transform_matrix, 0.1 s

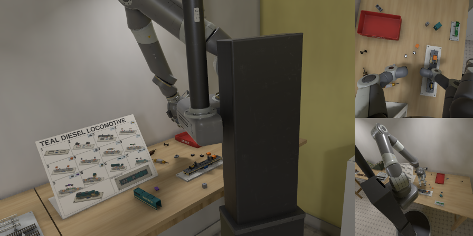R 428 69 170, 21 -37 -91, -87 -49 0, 26, tips 0 -26 158, 30 125 157, 0 24 160, -30 123 158. Base. Camera -765 371 596, 94 -20 -29, -23 -97 -9
matrix: 0.448 -0.870 0.208 0.428 -0.789 -0.494 -0.366 0.069 0.422 0.000 -0.907 0.170; gripper: 0.026; thumb: 0.000 -0.026 0.158; index: 0.030 0.125 0.157; middle: 0.000 0.024 0.160; ring: -0.030 0.123 0.158
base: 0.000 0.000 0.000

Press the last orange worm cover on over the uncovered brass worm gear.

matrix: 0.478 -0.852 0.214 0.429 -0.775 -0.524 -0.354 0.067 0.413 0.004 -0.911 0.173; gripper: 0.014; thumb: 0.000 -0.021 0.158; middle: 0.000 0.015 0.160; ring: -0.030 0.125 0.157
